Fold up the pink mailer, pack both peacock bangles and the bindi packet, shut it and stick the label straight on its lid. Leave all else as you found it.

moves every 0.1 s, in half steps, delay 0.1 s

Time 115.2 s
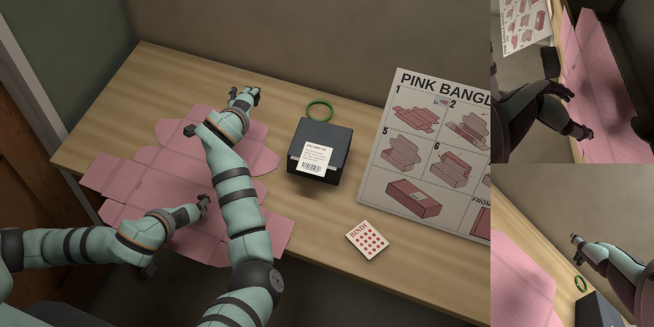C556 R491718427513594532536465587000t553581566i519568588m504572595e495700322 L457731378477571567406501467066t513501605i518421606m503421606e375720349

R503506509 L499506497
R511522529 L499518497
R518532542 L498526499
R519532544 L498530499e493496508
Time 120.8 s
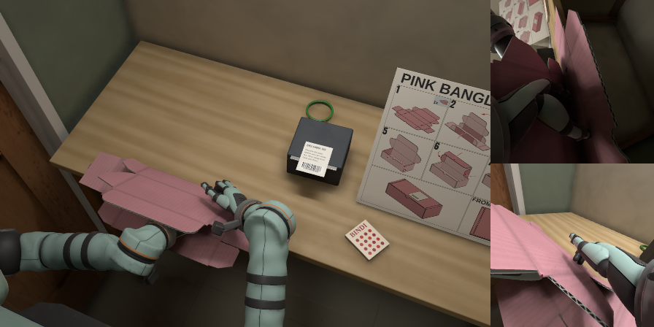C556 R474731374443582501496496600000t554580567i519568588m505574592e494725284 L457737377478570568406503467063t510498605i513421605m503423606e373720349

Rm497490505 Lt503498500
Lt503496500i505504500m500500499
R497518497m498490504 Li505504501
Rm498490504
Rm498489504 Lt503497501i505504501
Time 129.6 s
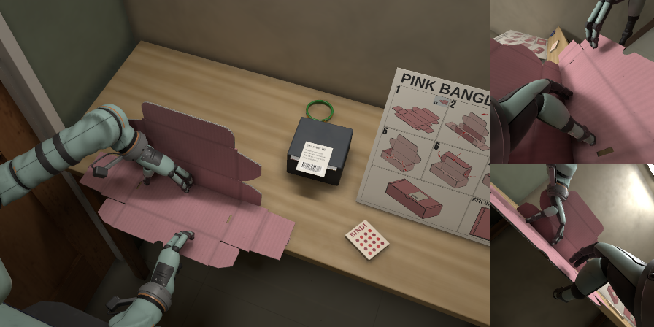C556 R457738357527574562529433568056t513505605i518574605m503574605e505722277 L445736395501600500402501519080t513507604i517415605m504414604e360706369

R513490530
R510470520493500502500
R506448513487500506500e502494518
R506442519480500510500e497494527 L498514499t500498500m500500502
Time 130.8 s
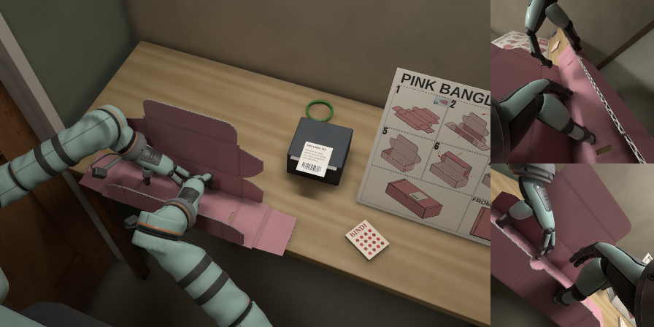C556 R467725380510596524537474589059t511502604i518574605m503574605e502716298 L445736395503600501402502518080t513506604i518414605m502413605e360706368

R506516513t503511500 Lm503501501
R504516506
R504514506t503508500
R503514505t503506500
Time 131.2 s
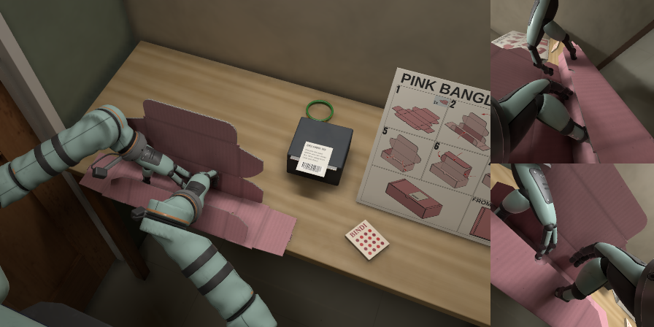C556 R468727382509597522538476589053t512508604i518574605m503574605e502716299 L445736395502600501402502518080t513507604i518414605m503414605e360706368

R503514505t503504500
Rt504503501 Lt500498500
Rt504502501 Lm504502502
Rt504501501
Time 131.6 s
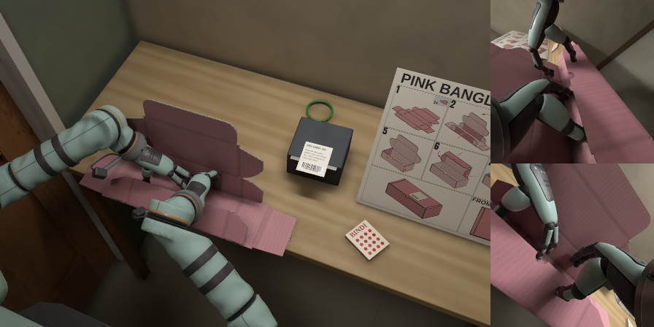C556 R468728382509597522538476589052t512509604i518574605m503574605e502715299 L445736395502600501402502518080t513507604i518414605m502413605e360706368

Lt500497500
Rt505500501 Lt500495500
Lm504503501
Rt505500501
Rt505500500
Rt505500500 Lm504504501
Rt505499500 Lm504505502
hold
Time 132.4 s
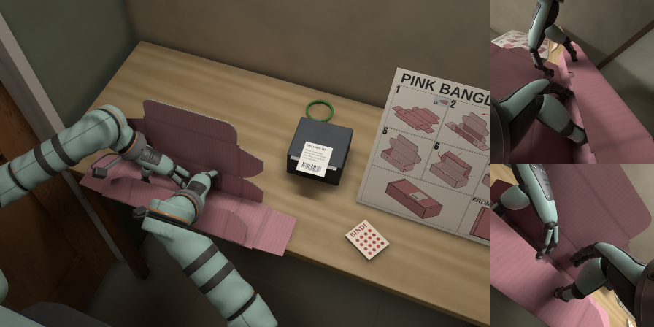C556 R468728383509597522538476590056t513506604i518574605m503574605e503715299 L445736396502600501402502518080t513506603i518414605m503413605e360706368

hold
Lm504505502
Lt499496501
Lm504506501
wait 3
Rt504500500
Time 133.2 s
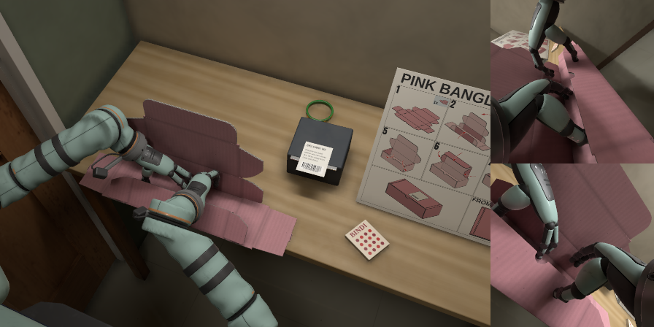C556 R468728383509597522538476589056t513505604i518574605m503574605e503715299 L446736395502600501402502518080t513507603i518414605m504414605e360706368

Lm503506502
hold
Rt503501501
Rt503501501
hold
Lm502506502
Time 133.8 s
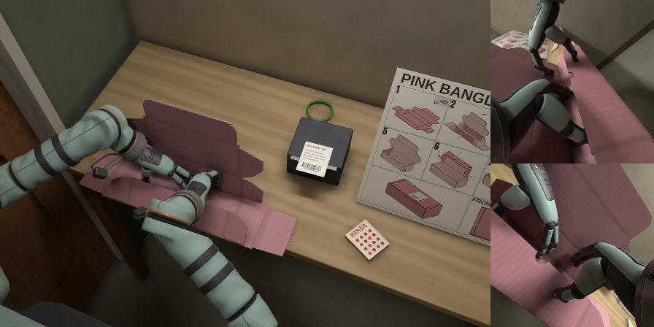C556 R468728383509597522538476589057t513504604i518574605m503574605e503715299 L445736395502600501402502518080t513507603i518414605m504414605e360706368

hold
Rt502501500
hold
Lm502507502
Rt502502500
hold
hold
Rt502502501
hold
hold
Rt501502501
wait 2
R501504498t501502500
R495486484503500497500 Lm502508502
R486468466506500496500
R479472451508502496500
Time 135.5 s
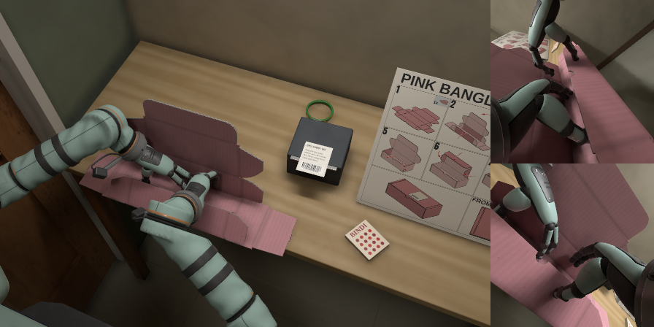C556 R468727381510597523537475589056t513505605i518574605m503574605e502716298 L446736395502600501402502518080t513507603i518414605m504414605e360706368

R477482444509502497500e489520469
R478474446508500496500e487516477
R488464454504500501500t499499500e481516481 Lt498496500
R517470470502500513500e507506473
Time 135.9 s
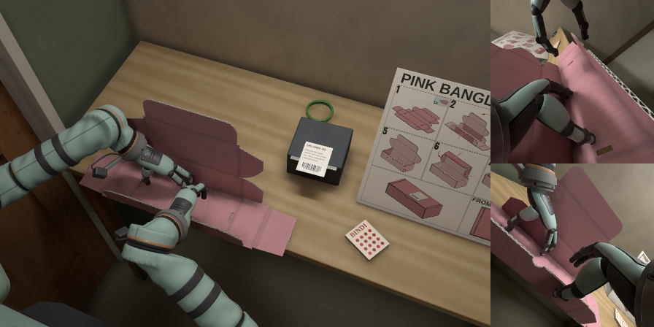C556 R463719369511595529537469588055t514506605i518574605m503574605e498721291 L446736395503600501402502518080t513507603i518414605m504414605e360706368

R542480480504500527500e541496461 Lm501508502
R552484484504500531500e554490453 Lt499496501
R554484484506498532500
R554486489506498532500 Lt499496501
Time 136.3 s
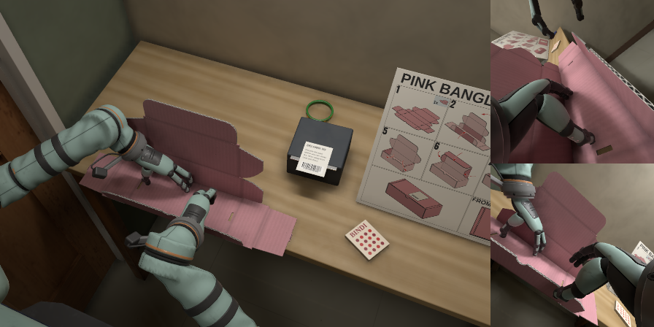C556 R469715365495595532541473587056t513505605i518574605m503574605e505720284 L446736395502600501402502518079t512506603i518414605m504414605e360706368

R553490493506498532500
R553498499506498532500
R556504504509500530500
R554510508509500530500
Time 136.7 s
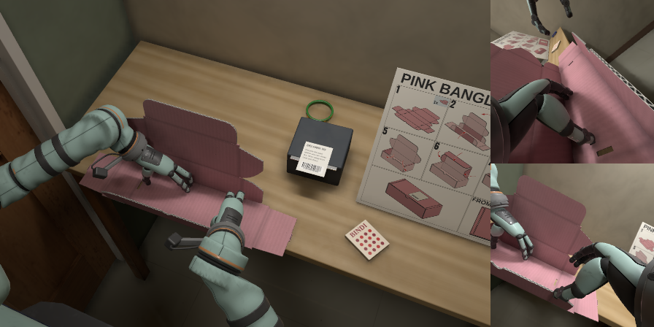C556 R481713363472589536546480587056t513505605i518574605m503574605e516715271 L446736395503600501402503518079t512506603i518414605m503415605e360706368

R555516512509498530500
R556522517511498531500 Lm501507502
R556526521513500532500
R556526523513500530500
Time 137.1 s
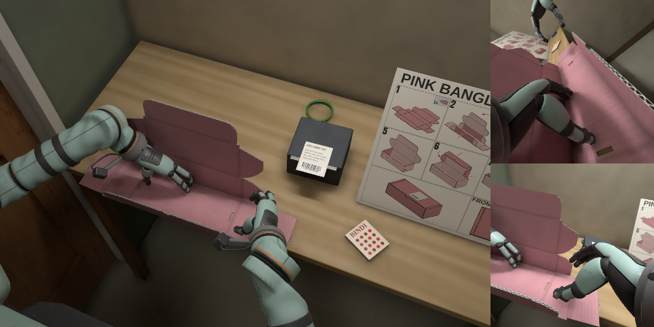C556 R493717366451577541549485586056t513505605i518574605m503574605e521712260 L446736395503600501402502518079t512506604i518414605m503415605e360706368

R550524521510500527500 Lt500496500m502506501
R532512513505500516500
hold
hold
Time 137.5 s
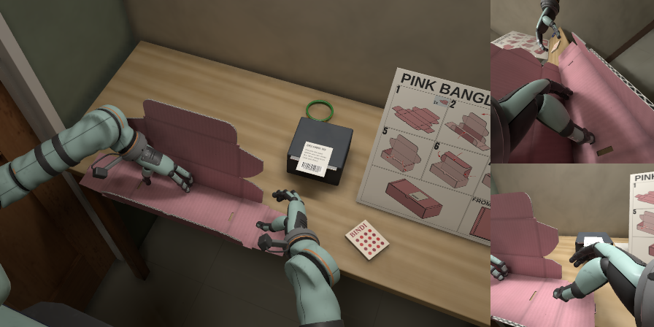C556 R503721370437563545551489586056t513505605i518574605m503574605e523709258 L446736395502600501402502518079t513506603i518414605m504415605e360706368

hold
Lt500497501
hold
R497500501 Lm501506502
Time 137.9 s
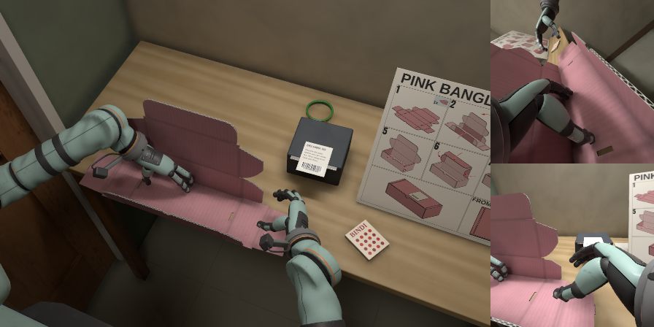C556 R503721370437563546551489585056t513505605i518574605m503574605e523709258 L446736395502600501402502518079t513506603i518414605m504415605e360706368

hold
hold
R501502509503502499500t500498499i500499500m500499500
R511518542513512500500t500503499i500494500m500494500
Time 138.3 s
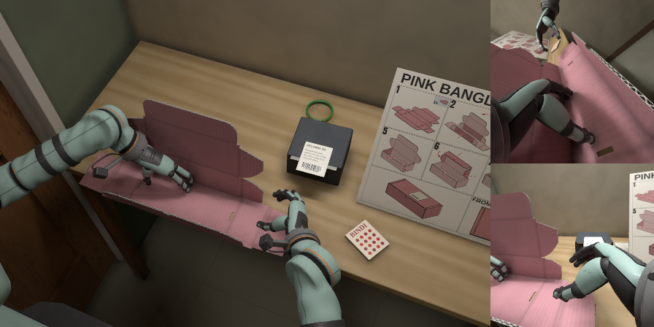C556 R503721371438563546551488585056t513505605i518574605m503574605e523709258 L446736395502600501402502518079t512506604i518414605m503415605e360706368

R519532574520522503500t500509500i500488500m500488500 Lt501497500
R523540588523526501500t500503500i500496500m500495500
R519540587523522501500t500510500i500495500m500498500 Lm502505502
R495526558513506504500t500501500m500498500
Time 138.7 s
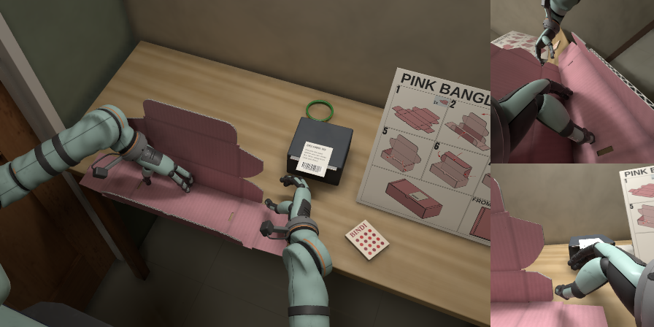C556 R508729390446553565564476573042t513511605i518566605m503566605e511719271 L446736395502600501402502518078t513505603i518414605m504414605e360706368

R475510525504490508500t500504500i500496500m500496500
R468502513499484510500t500502500m500499500
R468500506497484509500t501515497i500490498m500496499
R467500478498488506500t503525494i500483496m500492498 Lm501505502
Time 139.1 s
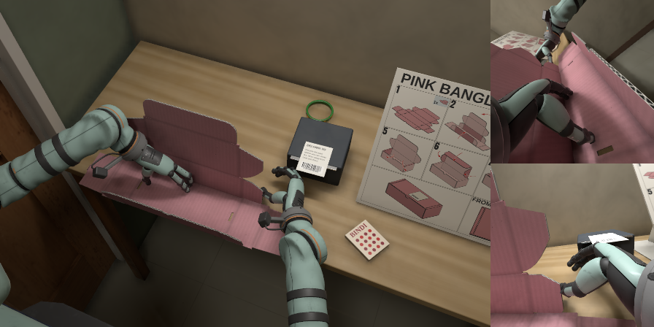C556 R503731393437549561559479578033t510517604i518562605m503563605e515716275 L446736395502600501402502518078t513505603i518414605m504415605e360706368

R460502455499494504500t504497501i500502500m500499500
R453500459499490504500t503486503
R444502477496482505500t503479504i500510502 Lm501501502
R442508497496476505500t502485502
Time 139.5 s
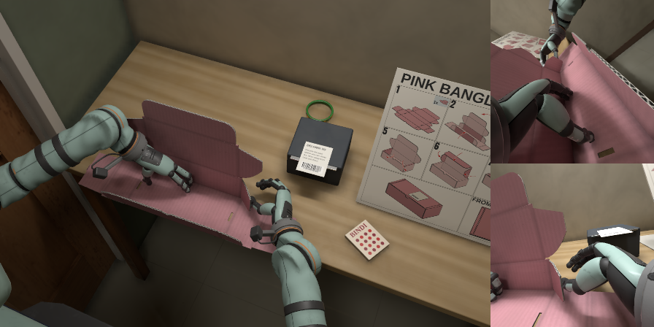C556 R494731385431547554553482583026t513522604i518560605m503561605e517715269 L446736395503600501402502518076t513504604i518414605m503416606e360706368

R442510516496474505500t502489501 Lm501502501
R452506537497484503500
R463500549 Lt501499500m501501501
R478496535t500501500
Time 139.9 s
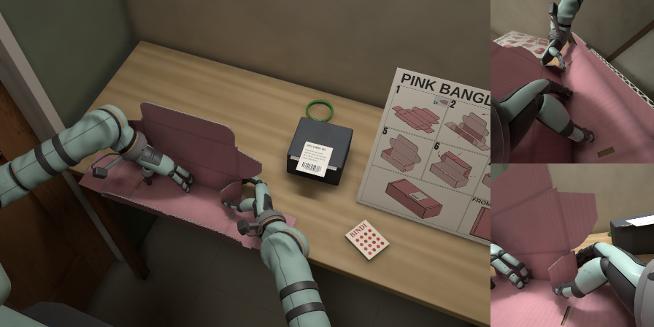C556 R482733390422546543541485590040t514510605i518561605m503562605e522710278 L446736395502600501402502518076t513504604i518414605m504416605e360706368

R493494508t500503500
R503482473t500505500 Lm501501501
R508470452t500506500
R513474460t499503499i500498500m500499500 Lm501500501
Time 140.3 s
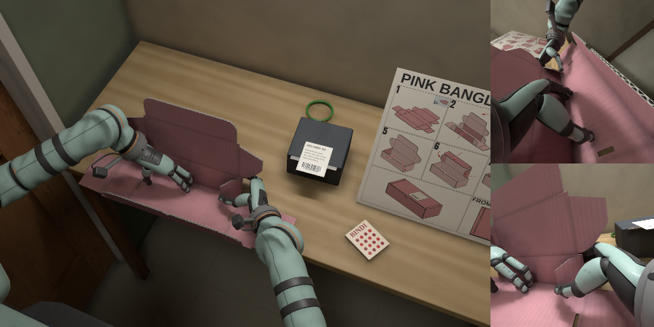C556 R481730387422546543541485590037t514513605i518562605m503562605e521711276 L446736395502600501402502518076t513503604i518414605m504415605e360706368

R522482478501502498500t499507499i500495500m500498500
R533490484501510496500t500508499i500492499m500496500
R542496480503520497500t500509499i500491498m500496499 Lt502499500
R545496479506524496500t500508499i500490498m500495499 Lm500500501
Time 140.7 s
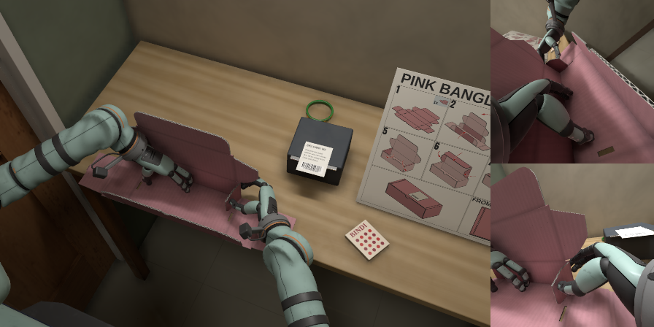C556 R489727383427547549548484586025t513521604i518557605m503559605e520712269 L446736395502600501402502518076t513503604i518414605m504415605e360706368

R547498480504526495500t500506498i500497499m500500499
R546504490503524492500t500494501i500507501m500504501 Lm500500501
R540506499503520491500m500505501
R523504501502512494500
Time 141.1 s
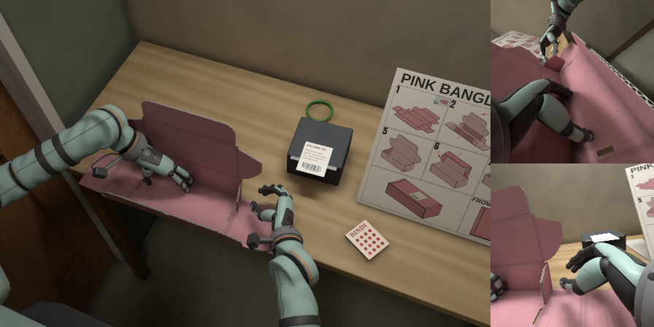C556 R498728381438549561560479578024t513522604i518557605m503559605e514717263 L445736395502600501402502519076t513503603i518414605m503415605e360706368

R506500502501506498500 Lm500499501
Ri500501500
L499516497499500504500
hold
